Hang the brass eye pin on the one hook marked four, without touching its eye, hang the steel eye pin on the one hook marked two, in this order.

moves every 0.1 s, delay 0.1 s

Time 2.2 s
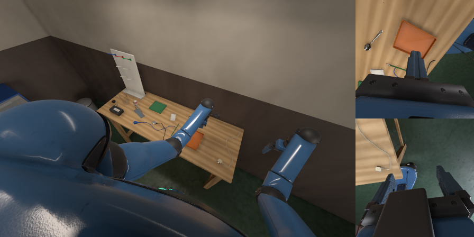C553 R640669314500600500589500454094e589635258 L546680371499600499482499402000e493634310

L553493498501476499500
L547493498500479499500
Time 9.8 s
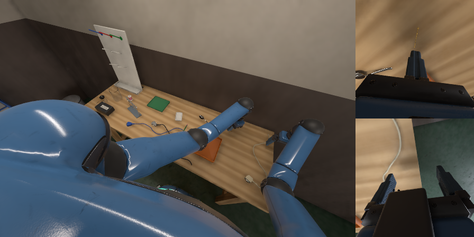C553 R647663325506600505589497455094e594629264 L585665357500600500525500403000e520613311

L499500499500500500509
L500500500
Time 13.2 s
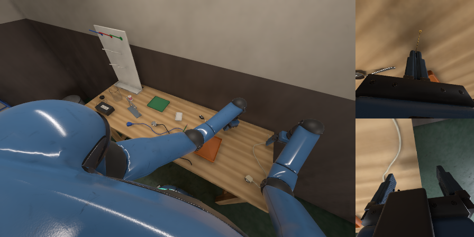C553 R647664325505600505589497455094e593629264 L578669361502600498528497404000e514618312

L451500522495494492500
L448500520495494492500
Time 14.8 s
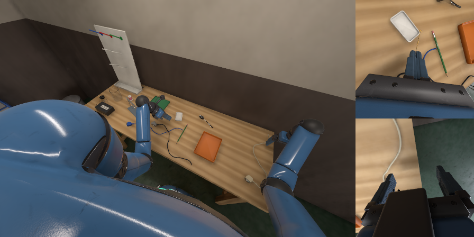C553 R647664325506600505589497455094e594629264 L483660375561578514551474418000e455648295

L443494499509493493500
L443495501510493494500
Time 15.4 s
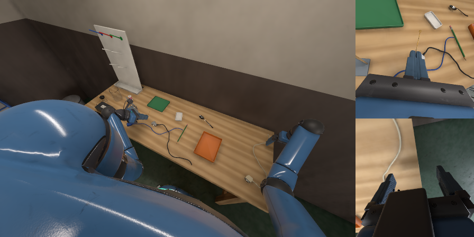C553 R647664325506600505589497455094e594629264 L445656375567562541561485422000e445649289

L442498508511493499500
L443500511510493499500
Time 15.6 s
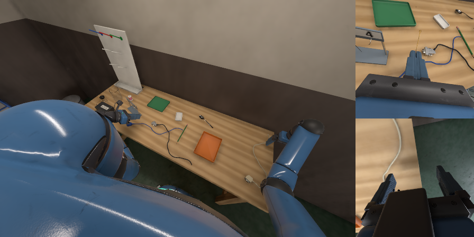C553 R647664325506600505589497455094e594629264 L431655376566556549564490424000e441648289

L450501512509493499500
L473505514506495500500
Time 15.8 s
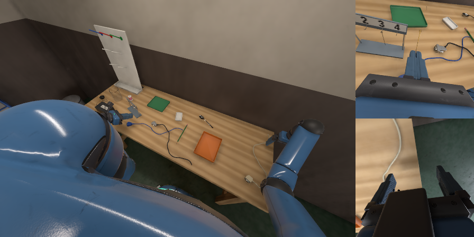C553 R647664325506600505589497455094e594629264 L419655378564551557568496427000e436646291

L496508515
L505506510
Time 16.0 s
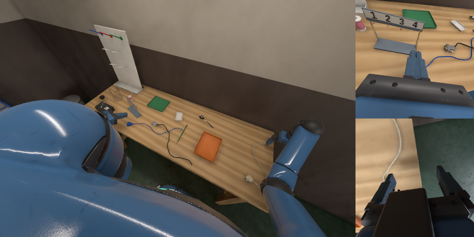C553 R647663325506600505589497455094e594629264 L412656381562548562571499430000e433645292

hold
hold
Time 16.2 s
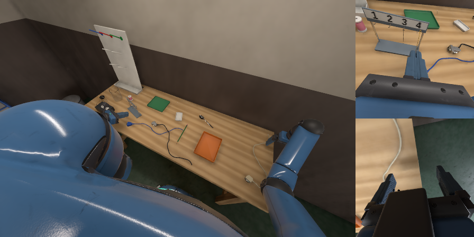C553 R647664325506600505589497455094e594629264 L412658383562548562571499430000e433645293

hold
hold
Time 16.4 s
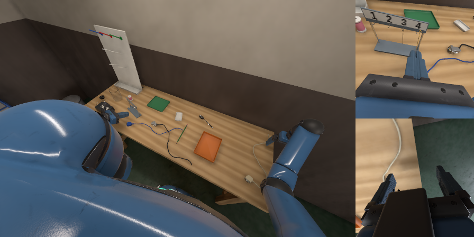C553 R647664325506600505589497455094e593629264 L412658383562548562571500430000e433645293

hold
L502507505
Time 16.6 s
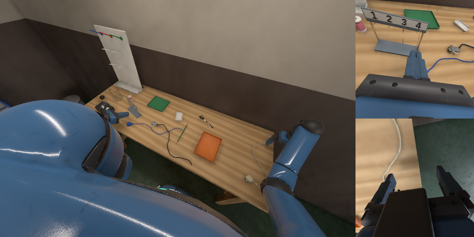C553 R647663325506600505589497455094e594629264 L413658384562548562571500430000e433645293

L505514509
L506513509
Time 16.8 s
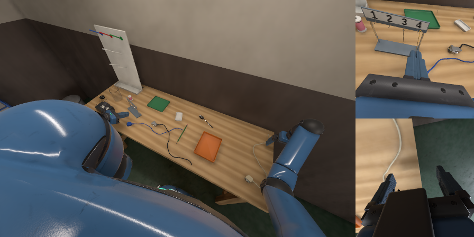C553 R647664325506600505589497455094e594629264 L413659384561548562571499430000e433645293

L506509507
L504504503
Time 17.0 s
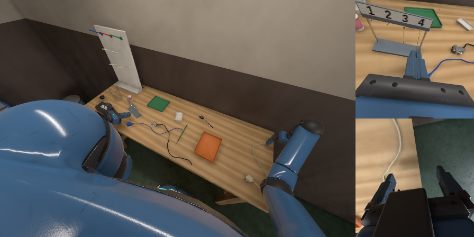C553 R647664325506600505589497455094e594629264 L414662387562548562571499430000e433645293

hold
L500500500
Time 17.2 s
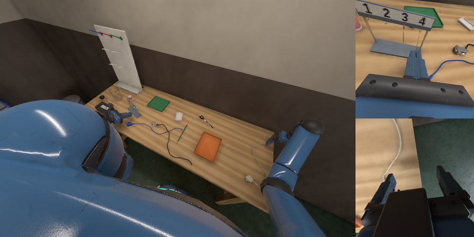C553 R647664325506600505589497455094e594629264 L415664387562548562571499430000e434645294

L500500500
hold
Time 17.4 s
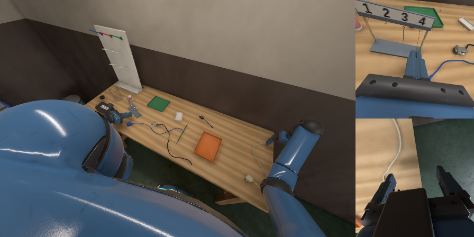C553 R647664325506600505589497455094e594629264 L415664388561548562571499430000e434645294

L500500500
L501501501
L502501501
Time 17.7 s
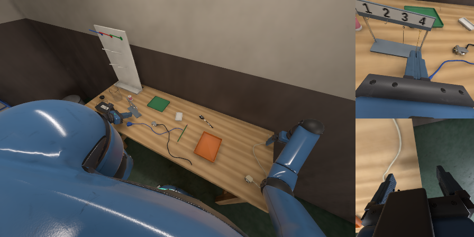C553 R647664325506600505589497455094e594629264 L415664388561548562571499430000e434645294

L502502501
L501502501
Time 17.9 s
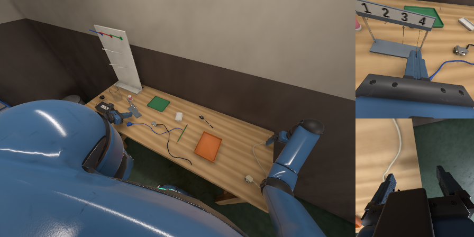C553 R647664325506600505589497455094e594629264 L416664388561548562571500430000e434645294

L501502502
L502501502
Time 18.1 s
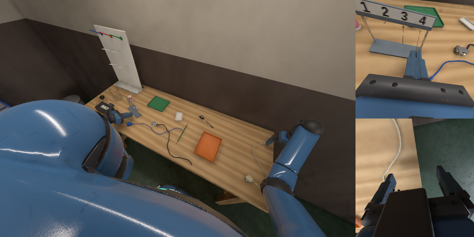C553 R647664325506600505589497455094e594629264 L416665388561548562571500430000e434645294

L502501501
hold
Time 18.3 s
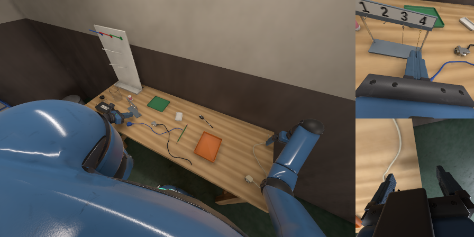C553 R647664325506600505589497455094e594629264 L416665389562548562571499430000e434645294

L500500500
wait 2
L500500500501500500514
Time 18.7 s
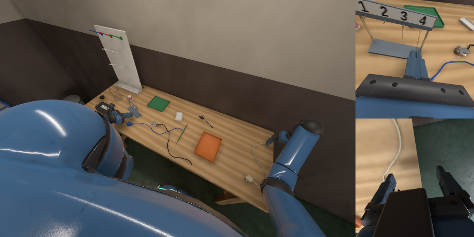C553 R647664325506600505589497455094e594629264 L417665389561548562571499430000e434645294

hold
L500500500500500500500
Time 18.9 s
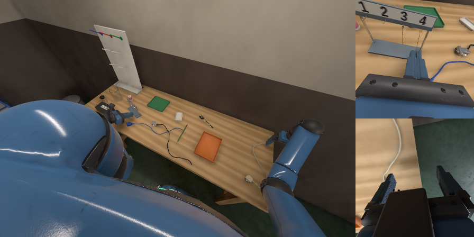C553 R647664325506600505589497455094e594629264 L417665389561548563571500430000e435645294

hold
hold
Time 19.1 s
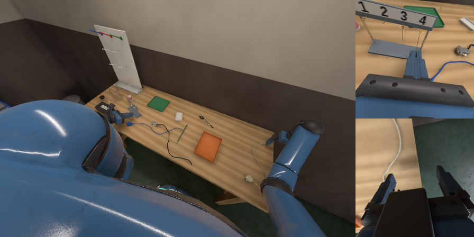C553 R647664325506600505589497455094e594629264 L417665389561548563571500430007e435645294

hold
L496499496
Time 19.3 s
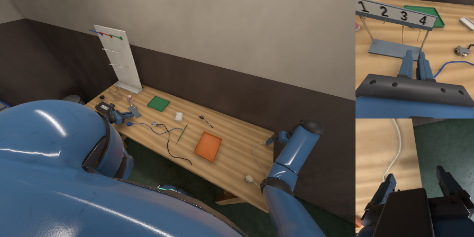C553 R647664325506600505589497455094e594629264 L417665389561548563571500430015e435645294

L491498491
L486494486
